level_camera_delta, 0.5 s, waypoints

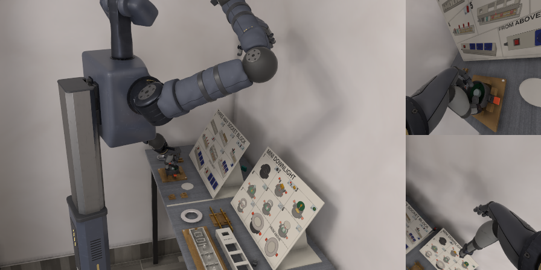R 187 311 1383, 13 99 9, 82 -15 55, 96, tips 15 -12 123, 21 106 124, 4 106 125, -13 107 122, -28 104 102. L -112 964 1664, 1 100 7, -48 7 -88, 15, tips 18 -26 107, 18 -66 108, 7 -45 63, -10 -43 56, -22 -41 51. Base. Camera 1006, 2 43 90, 100 -4 0

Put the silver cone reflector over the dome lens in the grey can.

R500500500t500500500 L493456503496500499497t500498499i500500499m500501511r500502510l501503506 B500500500
